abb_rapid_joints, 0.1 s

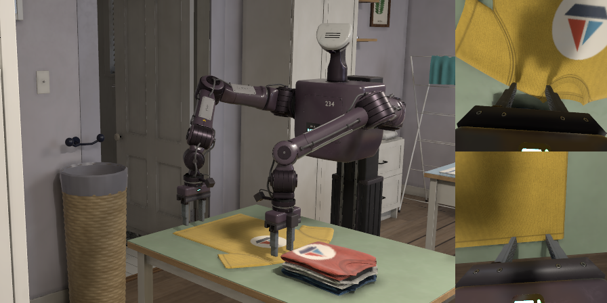R joints 103 28 -127 80 -61 16 -127, 557 -204 838, 0 0 -100, 100 0 0, 60. L joints 102 25 -127 79 -61 16 55, 558 179 833, -1 0 -100, -100 0 1, 60. Torso joints 698. Base. Camera 1924 1282 1455, -70 -69 -19, -70 71 1
T_ROB_R: MoveAbsJ [103.2,28.4,-127.5,80.4,-60.8,16.2,-127.4], vmax, fine, tool0;
T_ROB_R: g_MoveTo 60.3;
T_ROB_L: MoveAbsJ [101.9,24.9,-126.6,79.0,-60.8,16.4,54.9], vmax, fine, tool0;
T_ROB_L: g_MoveTo 59.9;
Set_torso [697.8];
Set_base [0.0,0.0,0.0];

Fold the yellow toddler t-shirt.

T_ROB_R: MoveAbsJ [100.4,28.7,-125.2,79.1,-61.6,14.1,-128.7], vmax, fine, tool0;
T_ROB_L: MoveAbsJ [101.1,24.7,-126.8,78.5,-60.1,16.0,54.7], vmax, fine, tool0;
Set_base [-0.1,0.1,0.0];
